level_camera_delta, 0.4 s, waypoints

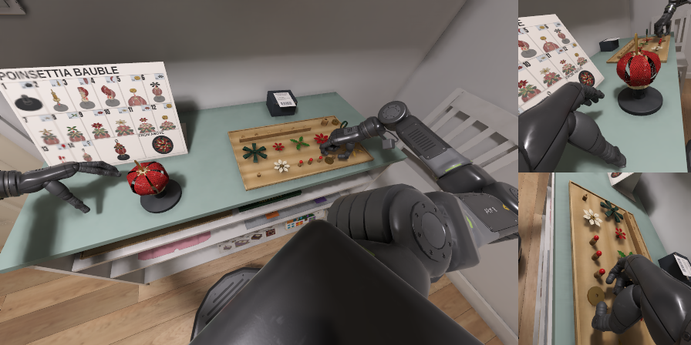R 311 475 445, -1 100 -1, -97 -1 25, 20, tips 16 22 107, 17 71 108, 6 44 74, -9 40 66, -21 39 59. L -416 448 250, 53 85 -1, -46 29 -84, 96, tips 15 12 123, 21 -106 124, 4 -106 125, -13 -107 122, -28 -104 102. Base. Head -43 49. Camera 1309, 5 80 60, 100 -7 0

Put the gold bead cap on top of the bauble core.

R501508500500500499501t500499499i500502499m499500500r500500500l500500499 L500500500500500500500 B500500500
